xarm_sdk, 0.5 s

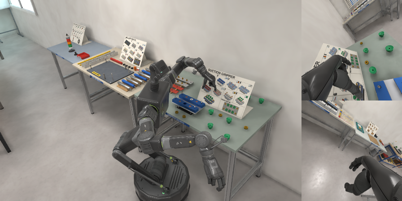R 523 -608 1072, 0 0 -100, 60 -80 0, 46, tips 15 16 124, 23 77 125, 6 78 126, -10 40 66, -22 39 60. L 384 270 1052, 1 -1 -100, -97 25 -1, 63, tips 15 7 124, 15 -97 125, 6 -44 74, -10 -40 66, -21 -39 60. Base. Camera 557 -1374 2066, -32 77 -55, 94 31 -11
right.set_servo_cartesian([522.8, -607.9, 1072.3, -179.9, 0.2, 36.6])
right.set_gripper_position(406)
right.move_thumb(15.0, 16.2, 123.8)
right.move_index(23.5, 76.6, 125.1)
right.move_middle(6.3, 77.5, 125.8)
right.move_ring(-9.7, 40.3, 65.6)
right.move_little(-21.6, 39.3, 59.7)
left.set_servo_cartesian([384.5, 270.4, 1051.8, -179.4, -0.4, -104.4])
left.set_gripper_position(555)
left.move_thumb(14.8, 7.4, 123.8)
left.move_index(15.1, -97.0, 125.4)
left.move_middle(5.9, -43.6, 74.5)
left.move_ring(-10.0, -40.1, 65.9)
left.move_little(-21.5, -38.9, 59.5)
base.move(0.0, 0.0, 0.0)

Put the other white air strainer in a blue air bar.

right.set_servo_cartesian([522.8, -607.7, 1072.3, -179.9, 0.2, 36.6])
right.set_gripper_position(409)
right.move_thumb(14.8, 16.1, 123.8)
right.move_ring(-9.7, 40.2, 65.0)
right.move_little(-21.4, 39.3, 59.7)
left.set_servo_cartesian([443.3, 369.3, 1136.9, -179.5, -13.3, -95.4])
left.set_gripper_position(312)
left.move_thumb(15.0, -11.7, 124.2)
left.move_index(15.1, -73.3, 125.4)
left.move_middle(5.9, -43.5, 74.3)
left.move_ring(-10.0, -40.0, 65.9)
left.move_little(-21.3, -38.9, 59.6)
